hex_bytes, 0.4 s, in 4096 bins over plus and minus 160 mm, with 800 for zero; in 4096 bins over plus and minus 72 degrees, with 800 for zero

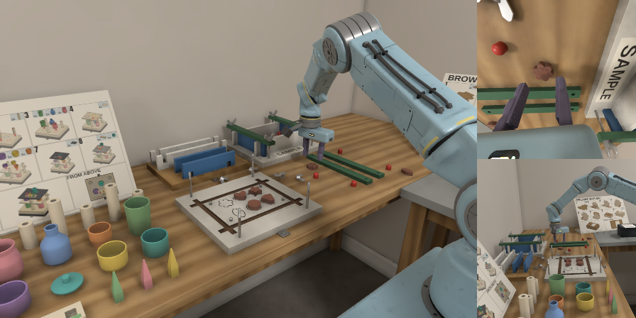R 217 401 1004, 0 100 1, -71 -1 70, 42. Camera 1251, 0 39 92, 100 1 0

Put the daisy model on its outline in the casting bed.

7F87D296B80E8087F5698
